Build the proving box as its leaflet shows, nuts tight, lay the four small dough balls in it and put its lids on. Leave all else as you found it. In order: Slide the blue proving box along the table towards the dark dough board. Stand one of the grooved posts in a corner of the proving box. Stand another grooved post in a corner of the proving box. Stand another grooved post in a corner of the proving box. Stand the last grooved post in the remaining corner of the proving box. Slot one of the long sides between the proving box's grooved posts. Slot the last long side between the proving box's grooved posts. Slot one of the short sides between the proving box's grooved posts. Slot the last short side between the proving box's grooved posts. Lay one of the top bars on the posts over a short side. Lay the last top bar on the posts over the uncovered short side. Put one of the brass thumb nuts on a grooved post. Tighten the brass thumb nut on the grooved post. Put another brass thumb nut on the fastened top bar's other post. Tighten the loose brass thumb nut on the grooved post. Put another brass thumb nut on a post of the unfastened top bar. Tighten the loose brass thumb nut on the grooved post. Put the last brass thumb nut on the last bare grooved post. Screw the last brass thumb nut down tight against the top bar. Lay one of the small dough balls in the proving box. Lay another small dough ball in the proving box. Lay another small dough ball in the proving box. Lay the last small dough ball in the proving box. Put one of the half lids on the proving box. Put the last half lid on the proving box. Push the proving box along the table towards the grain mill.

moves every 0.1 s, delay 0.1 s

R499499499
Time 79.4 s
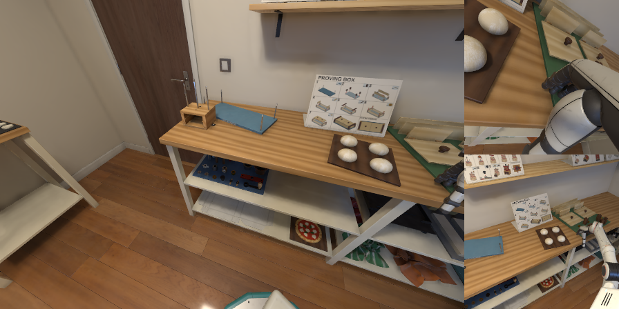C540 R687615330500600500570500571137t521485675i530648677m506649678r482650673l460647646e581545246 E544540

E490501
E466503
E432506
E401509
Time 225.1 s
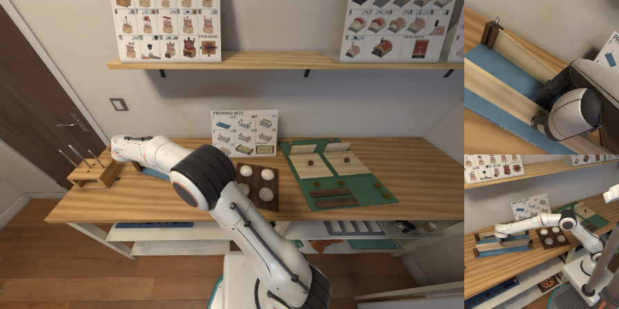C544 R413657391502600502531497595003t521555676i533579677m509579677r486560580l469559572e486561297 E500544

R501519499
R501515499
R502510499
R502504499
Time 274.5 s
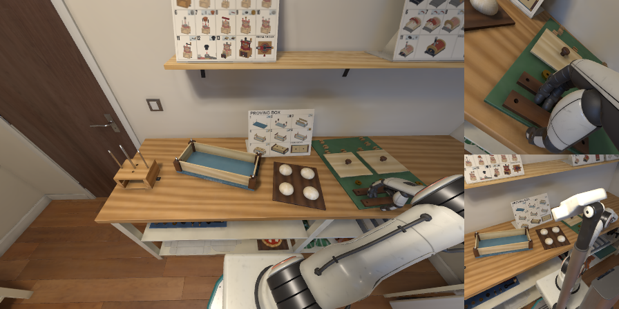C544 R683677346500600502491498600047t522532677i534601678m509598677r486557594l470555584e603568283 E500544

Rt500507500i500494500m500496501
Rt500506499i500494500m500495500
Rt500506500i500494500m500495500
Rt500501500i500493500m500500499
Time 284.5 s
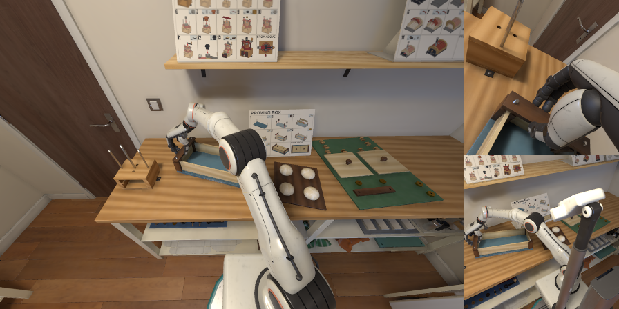C544 R427655418500600501405499530030t522542677i534593678m509593677r486561579l469559572e506568322 E500544

hold
R501495499499500501500
R502492499
R502493499
hold
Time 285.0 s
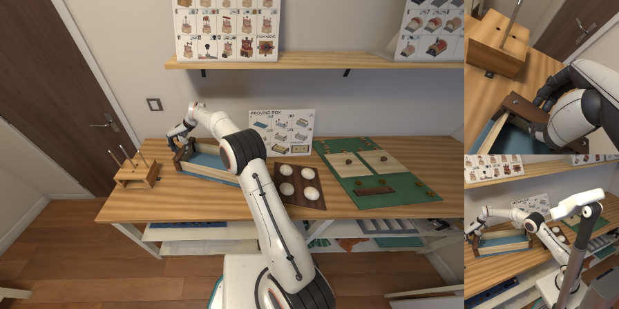C544 R428653418499600500405499530030t522542677i534593678m509593677r486561579l469559572e506568322 E500544

R501500499
R501502499
R501502498
hold
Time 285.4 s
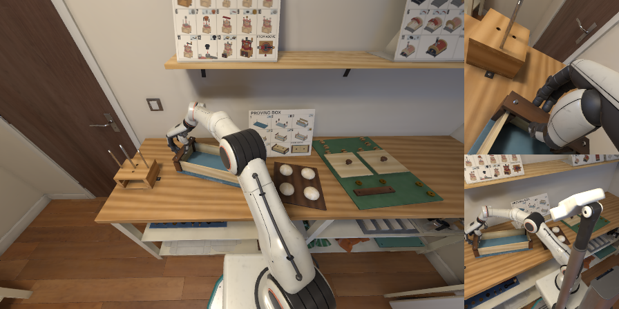C544 R427654418499600500405499530030t522542677i534593678m509593677r486561579l469559572e506568322 E500544

R501499499
R501500500
R501501499
hold
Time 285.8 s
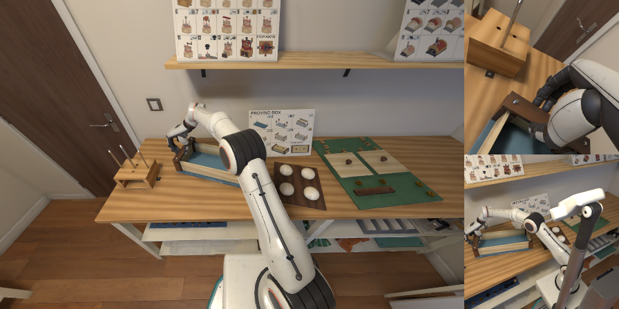C544 R427654418499600500405499530030t522542677i534593678m509593677r486561579l469559572e506568322 E500544

hold
R501499499
R501499499499500500500
hold
hold
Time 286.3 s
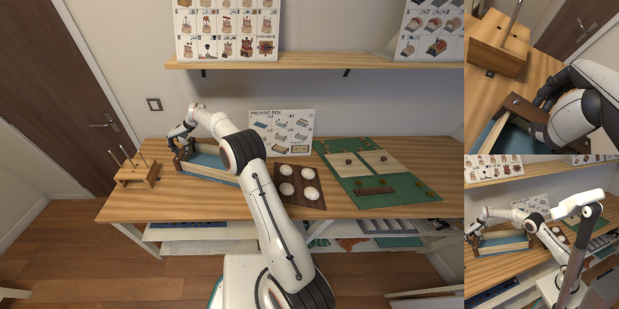C544 R427655418499600500405499530030t522542677i534593678m509593677r486561579l469559572e506568322 E500544

R501495499
R501493499
R501494499499500501500
hold
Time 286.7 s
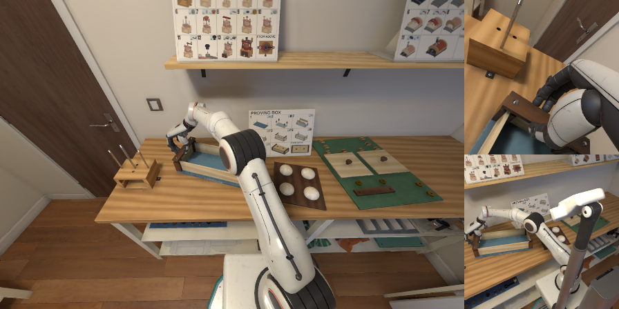C544 R427653418499600499405499530030t522542677i534593678m509593677r486561579l469559572e506568322 E500544

R502500500500500500500
R501502499
R501502498
hold
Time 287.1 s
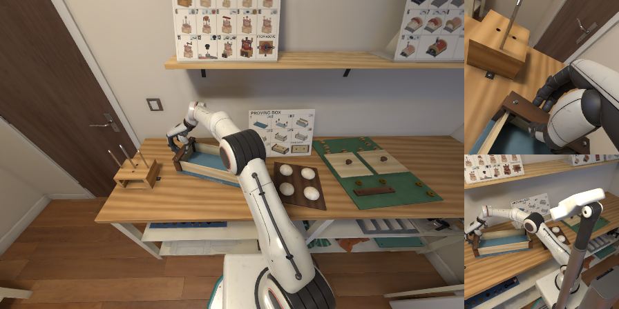C544 R427654418499600499405499530030t522542677i534593678m509593677r486561579l469559572e506569323 E500544

R501499499
R501500499
hold
R501500499
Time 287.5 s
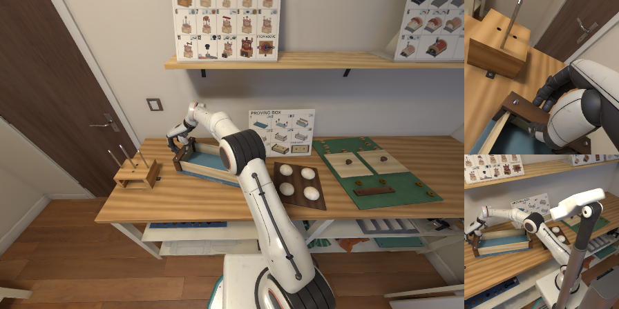C544 R427654418499600499405499530030t522542677i534593678m509593677r486561579l469559572e506569323 E500544

R501500499
hold
Rt502533489m499482493
hold
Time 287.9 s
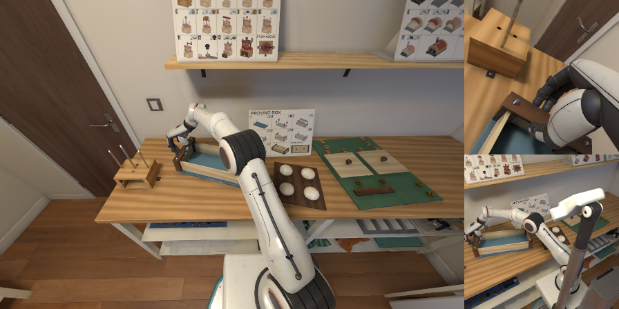C544 R427655418499600499405499530030t521542677i534593678m508592677r486561579l469559572e506569323 E500544

R501498499
R501495499499500500500
R501492499
R502494499499500501500
hold
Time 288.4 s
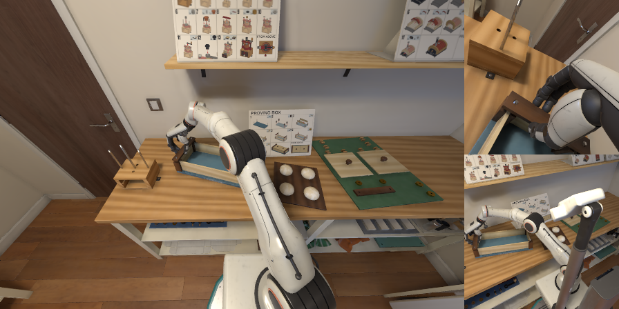C544 R427653418499600498405499530030t521542677i534593678m508592677r486561579l469559572e506569323 E500544

R501500499
R501502499
R501502499
R501501498
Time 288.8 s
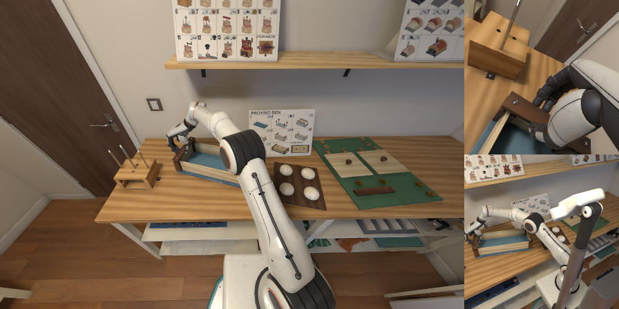C544 R427654418498600497405499530030t521542677i534593678m508592677r486561579l469559572e506569323 E500544

hold
R501500499
hold
R501501499
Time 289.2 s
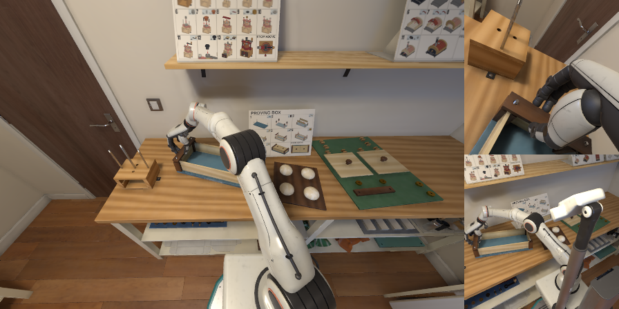C544 R427654418498600498405499530030t521542677i534593678m508592677r486561579l469559572e506569323 E500544

hold
hold
hold
R501495499499500500500
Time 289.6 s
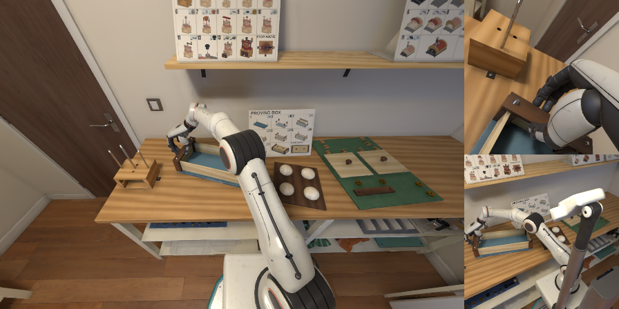C544 R427655418498600498405499530030t521542677i534593678m508592677r486561579l469559572e506569323 E500544

R501492499
R501493499499500500500
R501497499
R501501500
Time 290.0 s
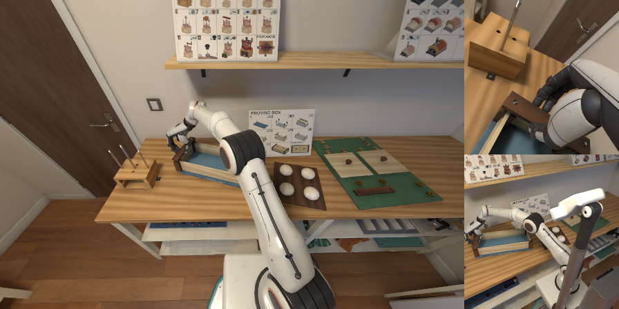C544 R427653418498600497405499530030t521542677i534593678m508592677r486561579l469559572e506570323 E500544

R501502500
R501501499
R501500497
R501499498
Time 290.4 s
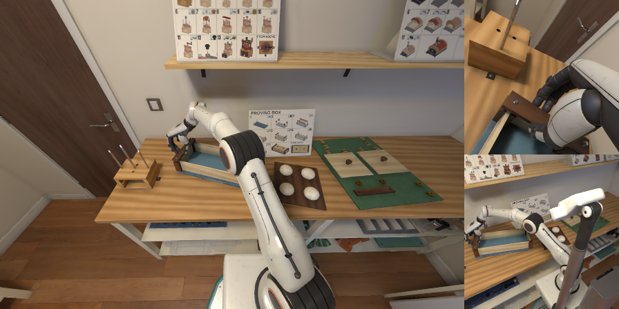C544 R427654418498600496405499530030t521542677i534593678m508593677r486561579l469559572e506570324 E500544

R501499499
R501500499
R501501499
hold
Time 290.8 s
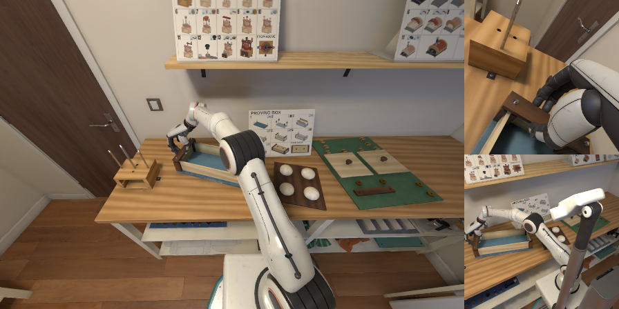C544 R427655418498600496405499530030t521542677i534593678m508593677r486561579l469559572e506570324 E500544

hold
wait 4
R501498498
hold
hold
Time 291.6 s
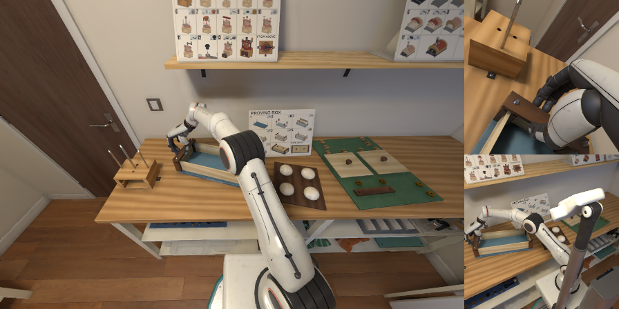C544 R427655418498600496405499530030t521542677i534593678m508593677r486561579l469559572e506570324 E500544

R500500499501500500500
R500502498502500500500
R500503498503500500500
R501503498503501499500
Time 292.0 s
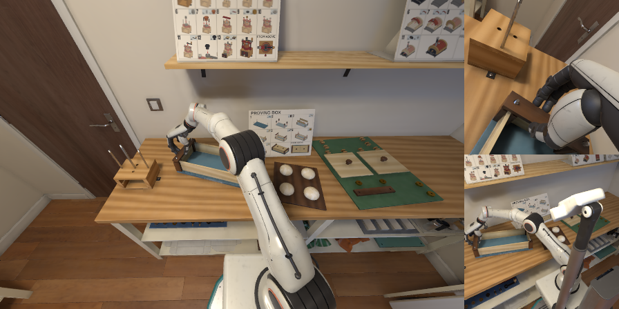C544 R427656418498600498405499530030t521542677i534593678m508593677r486561579l469559572e506570323 E500544

hold
R501499499
hold
hold
Rt501517496i499492498m500491497
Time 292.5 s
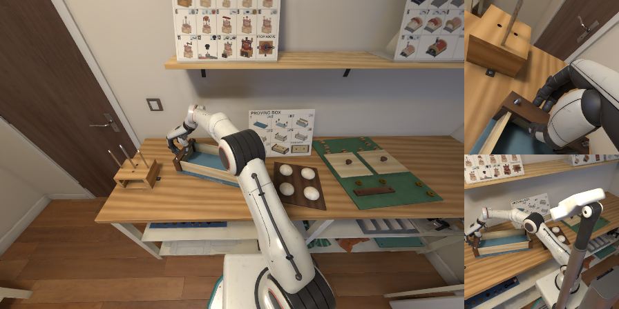C544 R427656418499600500405499531032t521540677i534593678m508593677r486561579l469559572e506569322 E500544

Rt499500500i500499500m500499500
Rt500499500i500501500m500501500
Rt500499500i500502500m500502500
Rt500499500i500502500m500502500
Rt500498500i500503500m500502500
Rt500492499i500506500m500507500r500498505l501498505
Rt500494499i500505500
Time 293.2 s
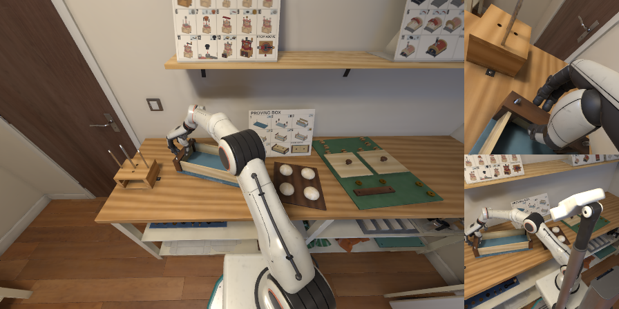C544 R427657418499600500405499531036t521538677i534596678m508596678r486561579l469559572e506569322 E500544

Rm500503501r500496506l501497508
Rt501500500m500499500r500498507l500499505
R502491499r500499506l500500504
R504479498r500501505l501500502
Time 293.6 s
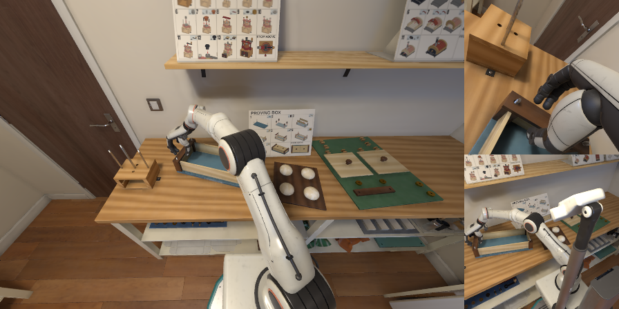C544 R427657418499600500405499531047t521532676i534600678m508601678r486557587l469556580e506569322 E500544

R518476495500502501500t500499500m500501500r500500503l501500502
R541485490500505500500r500500503l501500502
R560494487500508500500l500500502
R566498485499509500500l500499502
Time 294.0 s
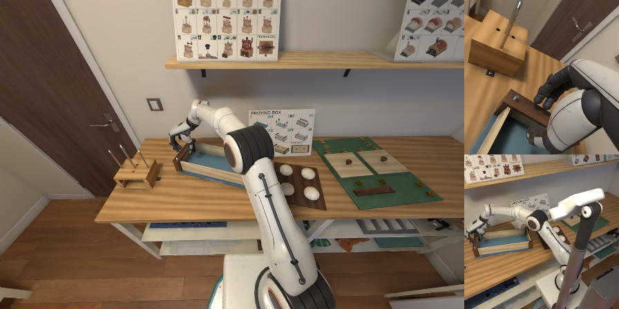C544 R436650416499600501406499534048t521532676i534601678m508601678r486557593l470556583e511561317 E500544

R569500484499509499500
R568501483499508499500
R568500483499508499500
R568501484499509499500
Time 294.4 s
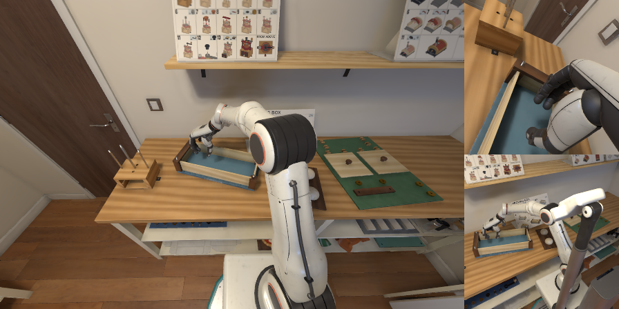C544 R464649409498600501411498546048t521532676i534601678m508601678r486557594l469555585e524547305 E500544

R569501484498509499500
R569501484498509498500
R568500484499508498500
R568500484499508498500
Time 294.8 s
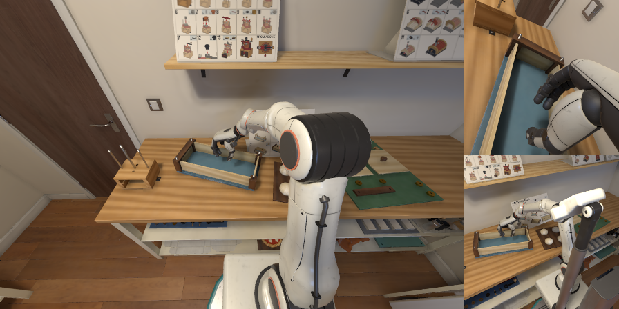C544 R493650402498600501419498558048t521532676i534601678m508601678r486557594l469555585e534540294 E500544

R569500484499509499500
R568501484499509499500
R569501484498509498500
R569501484498509498500
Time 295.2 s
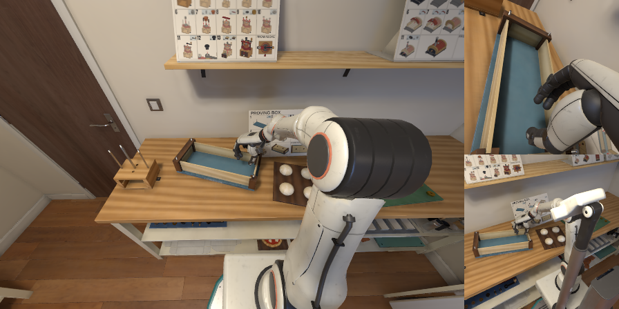C544 R522650395498600502427497569048t521532676i534601678m508601678r486557594l469555585e540537285 E500544

R568501485499508498500
R569501484499509498500
R569500485498509499500
R569501485498509499500
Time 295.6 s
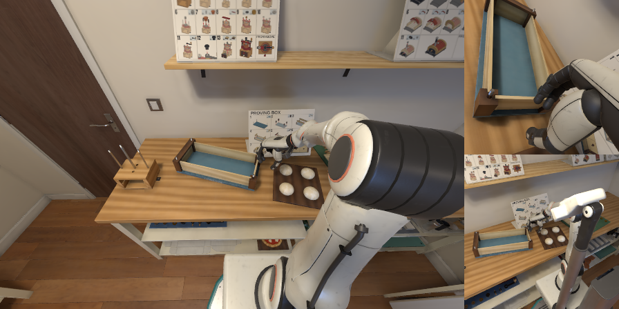C544 R551650388498600502437498578048t521532676i534601678m508601678r486557594l469555585e545536280 E500544

R569501485499509499500
R569501484499509498500
R568501484499509498500
R568501485499509498500
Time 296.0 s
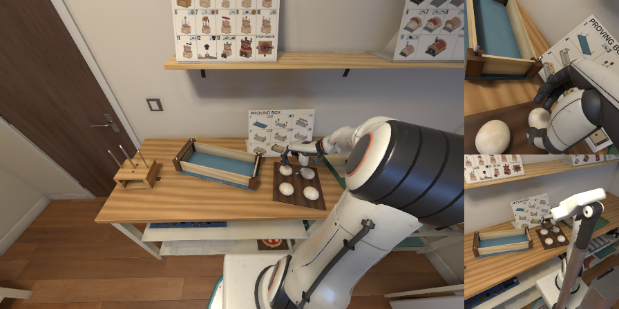C544 R580651381498600501448498586048t521532676i534601678m508601678r486557594l469555585e551537280 E500544

R569500485499509499500
R570501485499509499500
R568501485499509499500
R568501485499509498500
